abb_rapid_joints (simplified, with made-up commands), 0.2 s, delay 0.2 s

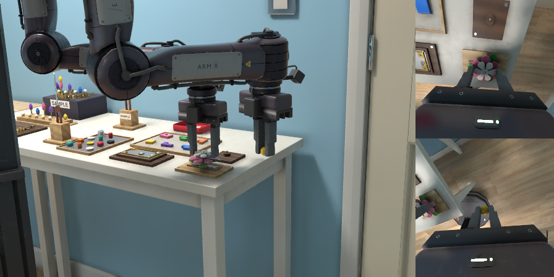R joints 0 -7 7 94 -67 -97 -128, 414 -161 95, 0 0 -100, 14 -99 0, 18. L joints -3 0 -36 90 29 -87 33, 378 37 50, 0 0 -100, 45 -89 0, 51. Torso joints 897. Base. Camera -215 -1021 410, 48 84 -26, 86 -50 -3
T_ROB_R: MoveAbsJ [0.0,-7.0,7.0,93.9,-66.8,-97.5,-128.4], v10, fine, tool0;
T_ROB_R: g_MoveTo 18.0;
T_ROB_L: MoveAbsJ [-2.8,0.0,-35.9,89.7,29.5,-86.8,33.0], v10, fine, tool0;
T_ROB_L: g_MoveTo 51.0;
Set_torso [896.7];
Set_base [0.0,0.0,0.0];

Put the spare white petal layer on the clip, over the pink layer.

T_ROB_R: MoveAbsJ [0.1,-7.0,7.0,93.9,-66.8,-97.5,-128.4], v10, fine, tool0;
T_ROB_R: g_MoveTo 0.0;
T_ROB_L: MoveAbsJ [-3.0,-0.6,-35.3,88.5,29.1,-85.8,32.7], v30, fine, tool0;
T_ROB_L: g_MoveTo 64.0;
Set_base [0.0,-0.1,0.0];
